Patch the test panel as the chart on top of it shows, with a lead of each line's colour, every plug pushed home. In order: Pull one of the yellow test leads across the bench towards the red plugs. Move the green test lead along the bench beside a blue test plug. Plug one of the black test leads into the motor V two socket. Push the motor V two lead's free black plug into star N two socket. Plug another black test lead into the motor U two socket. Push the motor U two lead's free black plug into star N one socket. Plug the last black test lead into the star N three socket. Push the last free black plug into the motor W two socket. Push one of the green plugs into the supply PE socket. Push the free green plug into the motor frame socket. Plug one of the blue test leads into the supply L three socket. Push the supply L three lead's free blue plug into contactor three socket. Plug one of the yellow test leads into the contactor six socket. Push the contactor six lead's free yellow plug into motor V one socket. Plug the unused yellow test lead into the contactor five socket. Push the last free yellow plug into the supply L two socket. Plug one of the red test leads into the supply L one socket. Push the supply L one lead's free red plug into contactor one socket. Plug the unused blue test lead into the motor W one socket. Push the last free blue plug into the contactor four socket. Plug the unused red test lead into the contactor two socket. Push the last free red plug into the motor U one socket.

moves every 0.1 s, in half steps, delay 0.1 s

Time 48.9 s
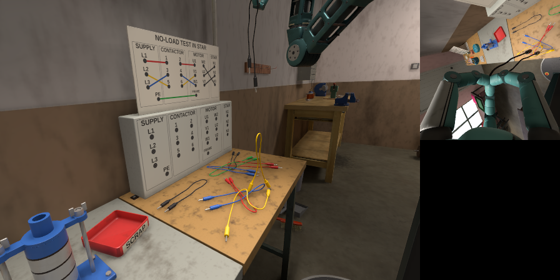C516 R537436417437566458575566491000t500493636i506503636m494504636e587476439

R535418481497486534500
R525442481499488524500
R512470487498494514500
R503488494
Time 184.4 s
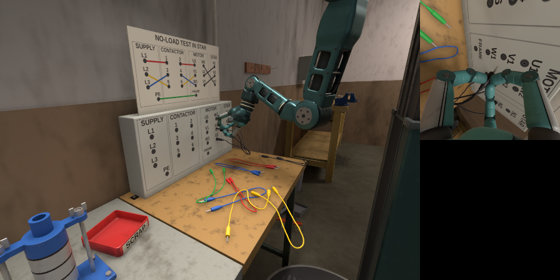C516 R517550476441560554485426566009t500485636i509505635m488507636e580527404

R559460597519532491500t500505496i501499501m504494496
R557468601516532486500t500506496i501499501m505494495
R552478606513534482500i502499501m504494496
R542488605509534477500i501499500m505494495
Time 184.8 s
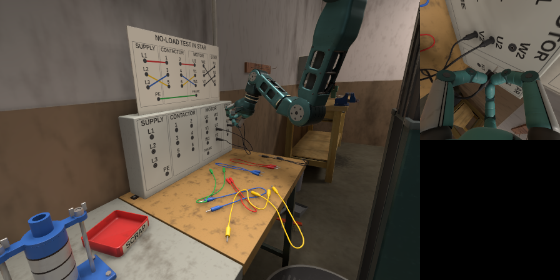C516 R528543494458557570492421560009t500485636i509505636m489507636e578526409

R518500587507528481500i500498500m505493495
R496506562506520489500i500498500m505493495
R490508531505510495500i500498500m505493495
Ri500498500m505493495
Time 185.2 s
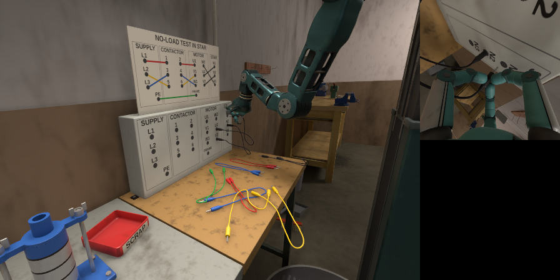C516 R532543511477557579494419558009t500485636i509505636m489507636e573522420

Rt500504497i501499500m503495496
Ri501499500m503495496
Ri501499501m503495497
Ri501499501m503495497
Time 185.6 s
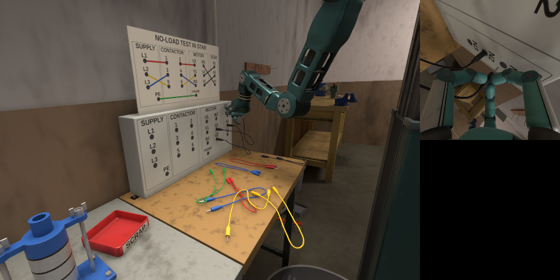C516 R532543511478557579494418557009t500485636i510505636m488507636e572521421

R498500500i501499501m503495497
Ri501499500m503495497
R500498500500502502500i501499500m503495497
R500498502495512509500i501499500m503495497
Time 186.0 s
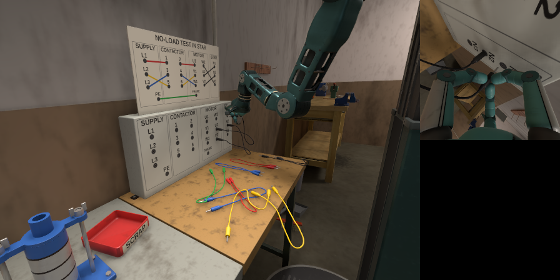C516 R532543511478557579494418557010t500485636i510506636m488507636e572521421

R498496502490522517500i501499500m503495497
R495498503492518513500i501499500m503495497
R495500503i501499500m503495497
R495500503i501499500m503495497
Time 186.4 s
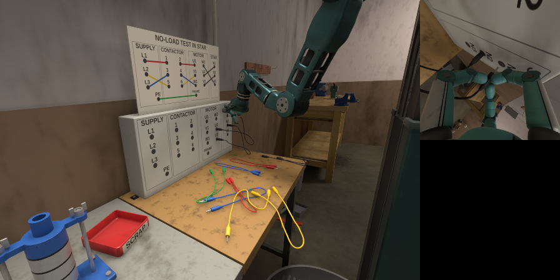C516 R531543511482559579507421561010t500485636i510506636m488507636e571520423

R495498503500500500500i501499500m503495497
R495498503i500499500m503495497
R495500503i500498500m503495497
Ri500498500m503495497
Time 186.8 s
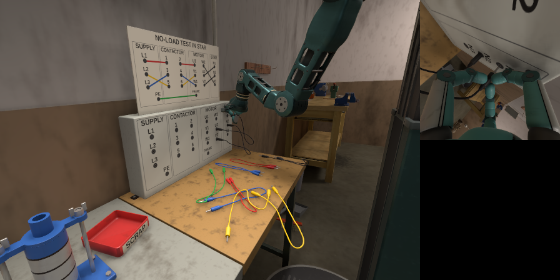C516 R530543512482559579507421561010t500485636i510506636m488507636e571520423

Ri501498500m503495497
Ri501498500m503495497
Ri501498500m503495497
Ri501498500m503495497
Ri501498500m503495497
Ri501498500m503495497
R501498496i501498500m503495497
R503498494i501498500m503495497
R501498494i501498500m503495497
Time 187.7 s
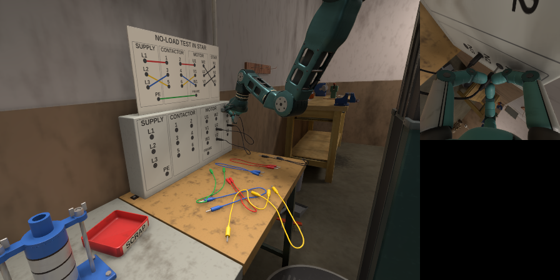C516 R530543512482559579507421561010t500485636i510506636m488507636e571520423

R499498496i501498500m503496497
R496498497i501498500m503496497
R496498501i501498500m503496497
Ri501498500m503496497
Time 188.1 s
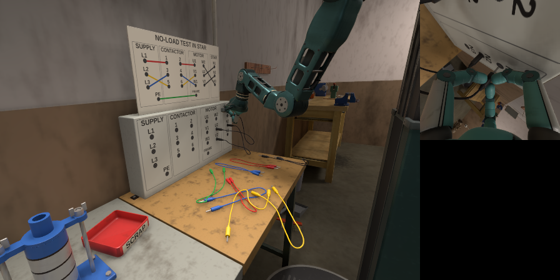C516 R530543511482559579507421561010t500485636i510506636m488507636e571520423

R495500503i501498500m503496497
Ri501498500m503496497
R496500501i501498500m503496497
R498500502i501498500m503496497
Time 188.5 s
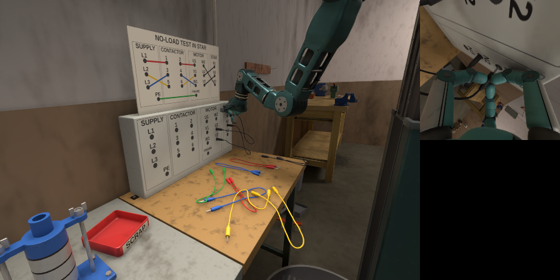C516 R529543511482559579507421561010t500485636i510506636m488507636e570520423

Ri501498500m503496497
Ri501498500m503496497
Ri501498500m503496497
Ri501498500m503496497
Ri501498500m503496498
Ri501498500m503496498
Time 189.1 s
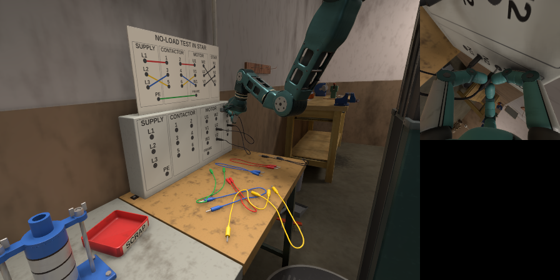C516 R529543512482559579507421561010t500485636i510506636m488507636e570520423

R502500498i501498500m503496498
R505500497i501498500m503496497
R504502499i501498500m503495497
Ri501498500m503495497
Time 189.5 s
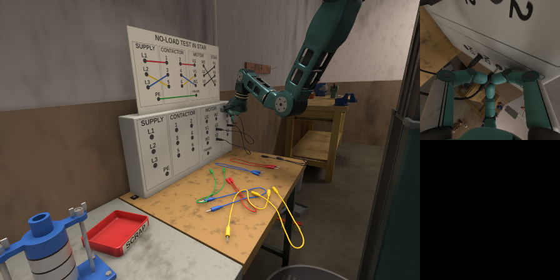C516 R530543511482559579507421561010t500485636i510506636m488507636e570520423

R500500502i501498500m503496497
Ri501498500m503496497
R497500504i501498500m503496497
R495500503i501498500m503496497
R495500503i501498500m503496497
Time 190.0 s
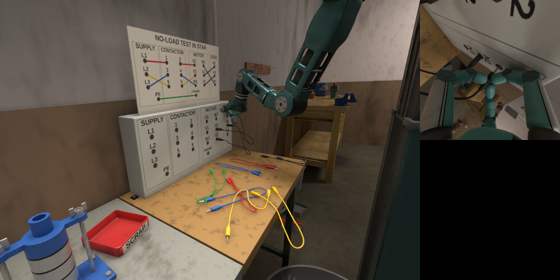C516 R530543512482559579507421561010t500485636i510506636m488507636e570520423

R496500501i501498500m503496497
Rt500505497i500498500m504495497
Rt500504497i501498500m503496497
R498500502t500505496i500498499m504495496
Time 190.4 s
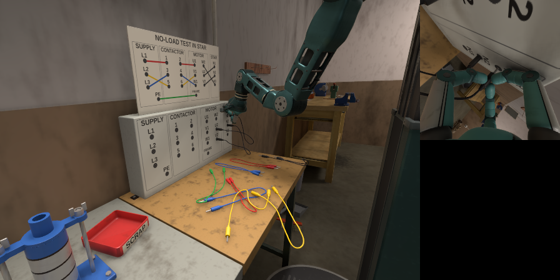C516 R529543512482559579507421561010t500486636i510506636m488507636e570520424

Ri499497499m505494496
Rt500506496i499497499m505494496
Ri499497499m505494495
R500500502500498500500t500507495i498496498m507492494
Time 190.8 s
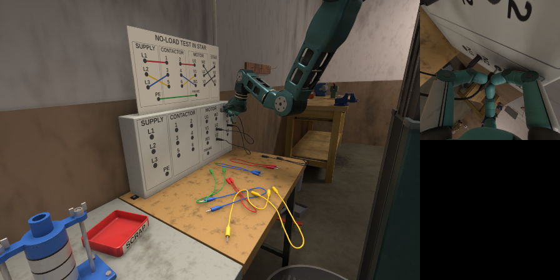C516 R529543512482559579507421561009t500486636i509505635m488507636e570520424

R499502504503492505500t500511491i492493493m513489488
R501504504507484509500t500513490i491492492m515488486
R502504502510478514500t500511492i495494497m512489489
R502500500514476518500t500511491i499497501m512489488
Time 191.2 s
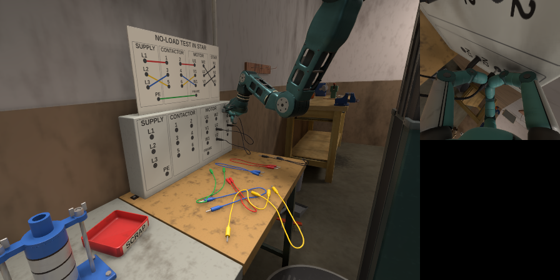C516 R529543513473555579506419559005t500486636i504502630m488507636e572521423

R500498498515476522500i503499505m512488488
R500498498517476523500t500512490i503499504m513488487
R500498498515478520500i503499503m512488487
R500500500512482518500i500497500m512488487
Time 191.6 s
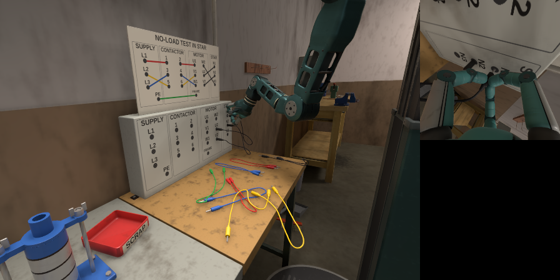C516 R529543512453541578509414551006t500486636i506503633m488507636e578523418

R498500500505492507500i500497499m512487487
R498500500499504496500i500497499m512487487
R496498499t499512489i500497500m512487487
Rt499514488i498496499m514486485
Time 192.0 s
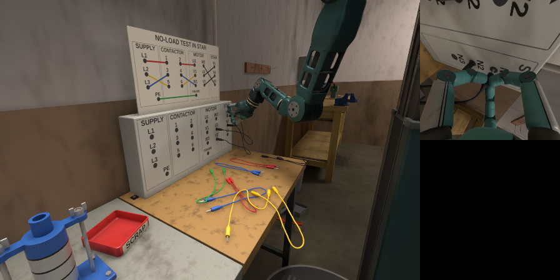C516 R528543512449538577510414549006t500486636i506503634m488507636e580524416

Rt499515487i496495498m516485483
Rt499516486i494494496m518484481
Ri495494496m518484481
Rt499512489i500497500m513486486
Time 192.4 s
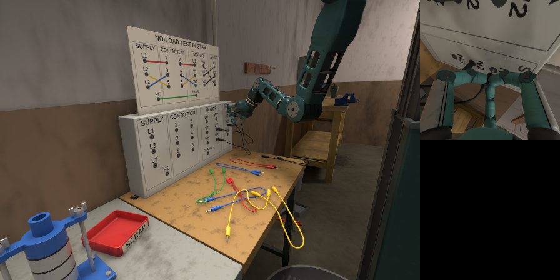C516 R528542512449538577510414549006t500486636i506503634m488507636e579524416

Rt499511490i502498501m513486486
Rt499513488i502498501m513486486
Ri502498501m513486487
Rt499514488i499497499m514485485
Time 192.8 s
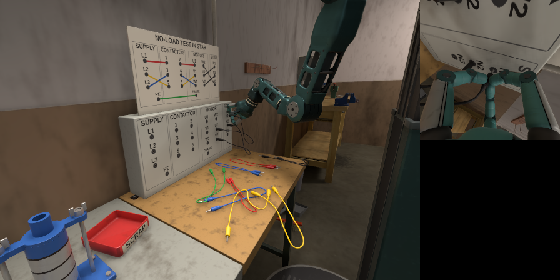C516 R528542512449538577510414549007t500486635i507504635m488507636e579524416

R500498500t499515487i496495497m516485483
Ri496495496m516484482
Rt499516487i496495497m516484482
R498500502t499516486i497495497m516484482
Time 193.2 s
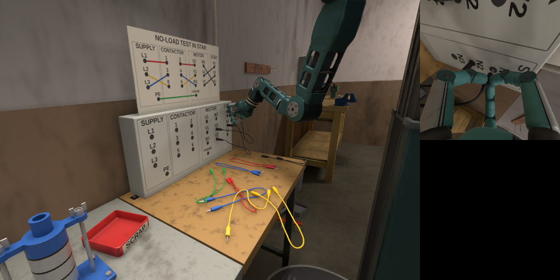C516 R528542512449538577510414549007t500486635i507504635m488507636e579524416

R497500504i497496498m516484482
R495500503t499516485i496495496m517483480
R495500505t499518484i493494495m519482478
R495500507t499520482i491492493m521482475
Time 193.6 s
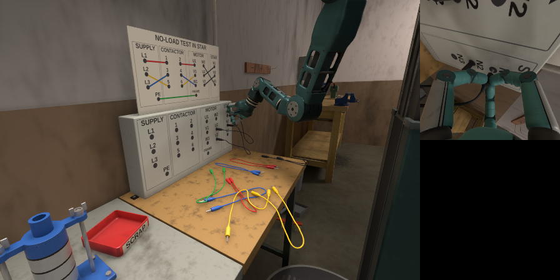C516 R528542513449538577510414549007t500486635i507504635m488507636e579524417

R493500507t499519482i490492492m522481473
R491498507500500500500t499518483i490492492m522481473
R491498507t499518483i490492492m522481473
R491500507t499518483i490492492m522481474
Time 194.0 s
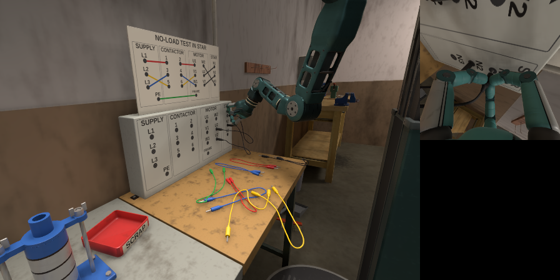C516 R528542513449538577510414550007t500486635i507504635m488507636e579524418

Rt499518483i491492492m522481473
Rt499518483i491492493m522481473
R495498503t499518483i491492493m522481473
Rt499518483i491492493m522481473
Rt499518483i491493493m522481473
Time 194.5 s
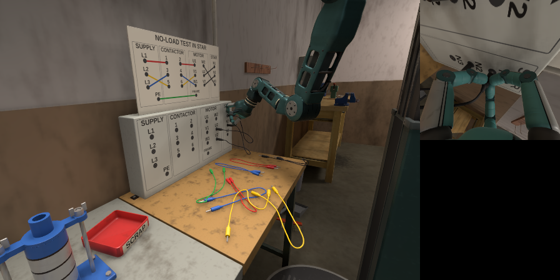C516 R527542513449538577510414550007t500486635i507504635m488507636e579523418

Rt499518483i491493493m522481473
R498500500t499518483i492493493m521481473
Rt499518483i492493494m521480473
Rt499518483i492493494m522480473
Rt499518483i492493494m522480473
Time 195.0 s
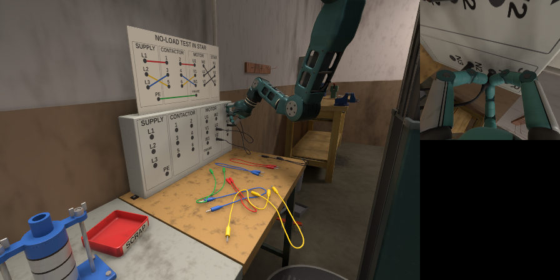C516 R527542513449538577510414550007t500486635i507504635m488507636e579523418

Rt499517485i493494495m522483475
R498500502t500508494i497497498m511491491
Rt500499500i499500500m501500500
Ri501501500m499500500
Rt500498500i502501500m498501500
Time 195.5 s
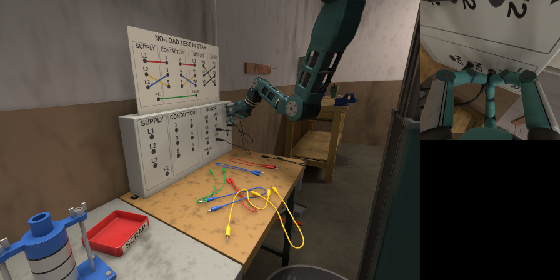C516 R527542513449538577510414549007t500485635i507504635m488507636e579523418

R498500502t500498500i503502500m498501500
Rt500496500i504502500m497502500
hold
Rt500498500i503502501
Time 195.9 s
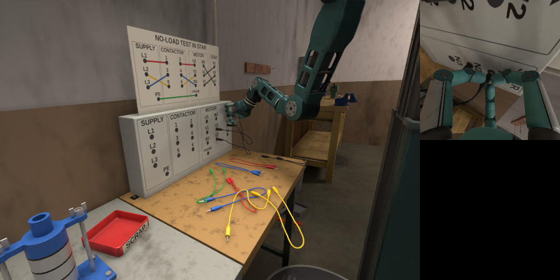C516 R527542514449538577510414549014t500482635i510506635m485508636e578523418

Rt500501500i505503501
Rt500501501
R502500500i503502501
R504502499504496501500
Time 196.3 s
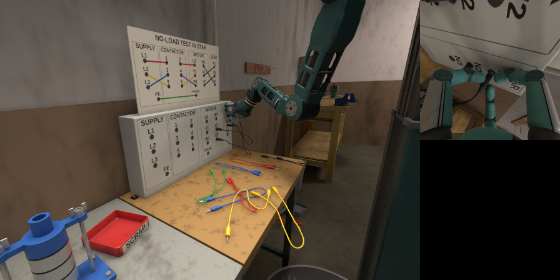C516 R527542514449538577510414549019t500482636i515509636m484509636e578523418

R513504494512490502500
R524508489520482503500t500501500i499500500m501500500
R528508488520482503500t500505500i496498500m504498500
R524506489516484502500
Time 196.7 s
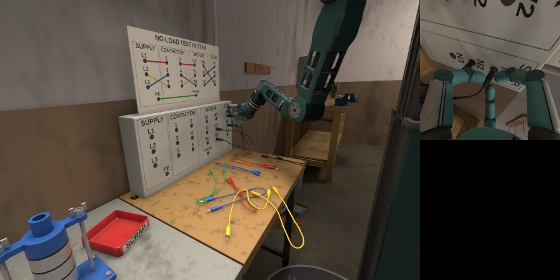C516 R530543512442530576507409542019t500482636i515509636m484509636e581525415

R513504494510490501500t500505500i496498500m504498500
Rt500504500i496498500m504498500
Rt500505500i496498500m504498500
Rt500505500i496498500m504498500
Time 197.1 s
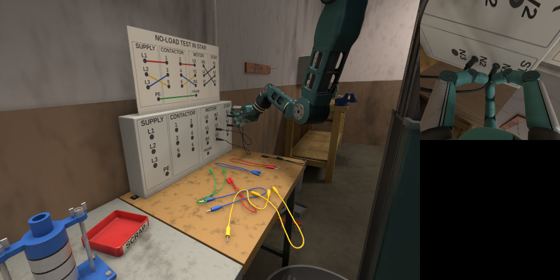C516 R532544511437525574506407537007t500488637i510506636m489506637e583526412

R498500502t500505500i496498500m504497500
R493500505t500505500i496498500m504497500
R489500509t500500499i495497500m505497500
R482498512t500500499i495497499m501499499
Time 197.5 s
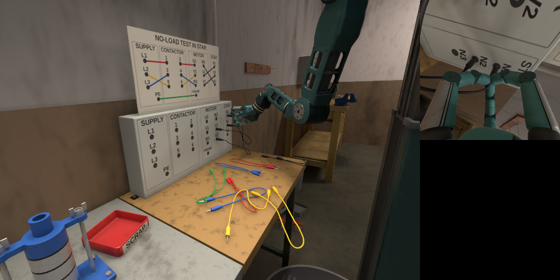C516 R532544511438526574506407537000t500492637i507504637m492505637e583525412

R478498515i495497499
R475500519t500502499i498499499m503498498
R475500521t500509494i490494491m513492490
R473502522t500515488i483490483m521488481
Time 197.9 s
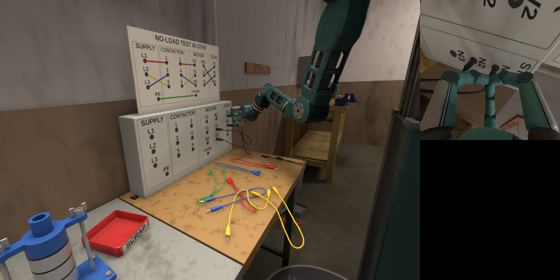C516 R531544512438526574506407537000t500491636i504502635m492505636e582525413

Rt500518485i478488477m525486476
R481502518t500517487m523487478
Ri478487478
Ri478487479m522487479
hold
R492502511
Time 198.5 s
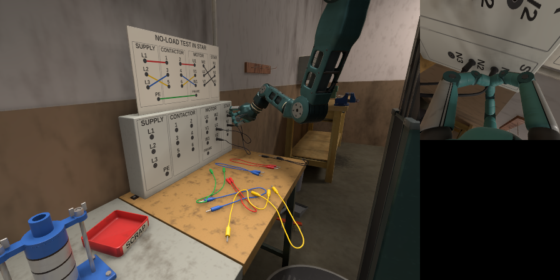C516 R529544512437525574506407537000t500493634i505503634m494503634e582525414

R504502501
R510502497500500500500t500512490i482490483m518490483
R511502495t500500497i496497494m505497494
R511500493t500489501i509505500m492505500
